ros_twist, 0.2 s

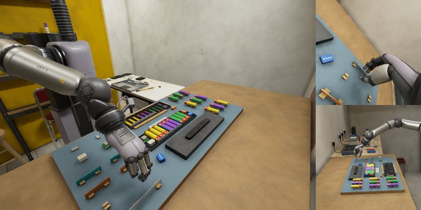R 680 -269 73, 7 -1 -100, 98 -20 7, 14, tips 13 26 105, 20 53 106, 5 52 105, -8 34 55. Base. Camera 848 -435 350, -49 75 -44, 85 53 -4

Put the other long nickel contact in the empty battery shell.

twist: {linear: {x: 0.046, y: -0.068, z: -0.035}, angular: {x: 0.00, y: 0.00, z: 0.00}}
gripper: {position: 0.014}
thumb: {thumb_x: 0.000, thumb_y: 0.000, thumb_z: 0.000}
index: {index_x: 0.000, index_y: 0.000, index_z: 0.000}
middle: {middle_x: 0.000, middle_y: 0.000, middle_z: 0.000}
ring: {ring_x: 0.000, ring_y: 0.000, ring_z: 0.000}
cmd_vel: {linear: {x: 0.000, y: 0.000}, angular: {z: 0.00}}
